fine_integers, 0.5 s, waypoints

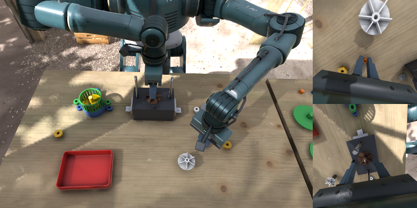R 392 5 131, 1 0 -100, -100 2 -1, 54. L 533 173 26, -1 0 -100, -71 -71 1, 13. Base. Camera 822 7 640, -58 1 -81, -1 100 2
39188,526,13088,-21993,22400,-119,5353,53319,17305,2557,28934,-12035,-113,1280,0,0,0

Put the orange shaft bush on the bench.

39187,726,12888,-21999,22324,-94,5353,53519,17307,1357,28932,-12190,-213,901,-26,-17,0
